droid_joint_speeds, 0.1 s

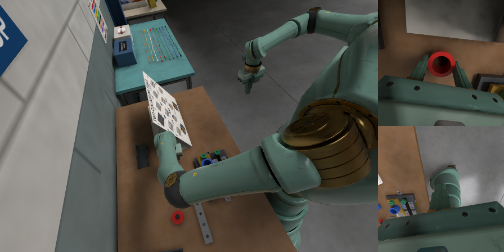R joints 80 41 -94 116 108 -101 127, 375 -156 233, 0 0 -100, -35 -94 0, 0. L joints 47 40 -74 70 82 -66 12, 487 288 29, 15 -11 -98, -59 -80 0, 51. Torso joints 511. Base. Camera 56 500 806, 51 -41 -76, -71 -70 -10

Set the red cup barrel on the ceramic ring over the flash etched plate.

[0.00, 0.00, 0.00, 0.01, 0.00, 0.00, 0.01, 1.00, 0.08, 0.21, 0.01, 0.41, 0.10, -0.23, 0.12, 0.63, 0.000, 0.000, 0.000, 0.00]
